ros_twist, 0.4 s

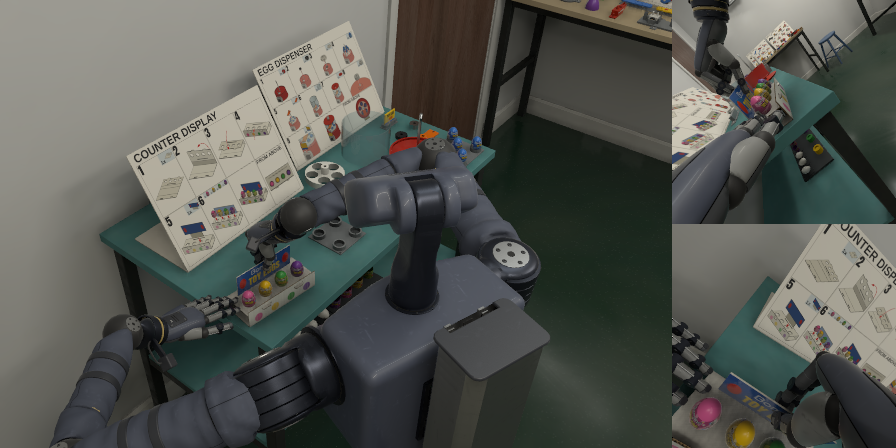R 521 19 882, 3 0 -100, 98 20 2, 0, tips 14 38 124, 21 50 125, 6 50 125, -10 43 56, -22 41 51. L 463 196 782, 9 -30 -95, -22 93 -31, 32, tips 55 -104 74, 26 -143 97, 4 -157 97, -17 -145 98, -40 -123 85. Base. Camera -496 493 1914, 65 -42 -64, -54 -84 1

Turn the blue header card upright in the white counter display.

right_twist: {linear: {x: 0.006, y: 0.002, z: 0.001}, angular: {x: 0.01, y: 0.15, z: 0.00}}
right_gripper: {position: 0.000}
right_thumb: {thumb_x: 0.000, thumb_y: 0.002, thumb_z: -0.001}
right_index: {index_x: 0.000, index_y: 0.000, index_z: 0.000}
right_middle: {middle_x: 0.000, middle_y: 0.000, middle_z: 0.000}
right_ring: {ring_x: 0.000, ring_y: 0.000, ring_z: 0.000}
right_little: {little_x: 0.000, little_y: 0.000, little_z: 0.000}
left_twist: {linear: {x: 0.001, y: -0.006, z: 0.009}, angular: {x: 0.00, y: 0.00, z: 0.00}}
left_gripper: {position: 0.017}
left_thumb: {thumb_x: 0.000, thumb_y: 0.000, thumb_z: 0.000}
left_index: {index_x: 0.000, index_y: 0.000, index_z: 0.000}
left_middle: {middle_x: 0.000, middle_y: 0.000, middle_z: 0.000}
left_ring: {ring_x: 0.000, ring_y: 0.000, ring_z: 0.000}
left_little: {little_x: 0.000, little_y: 0.000, little_z: 0.000}
cmd_vel: {linear: {x: 0.000, y: 0.000}, angular: {z: 0.000}}
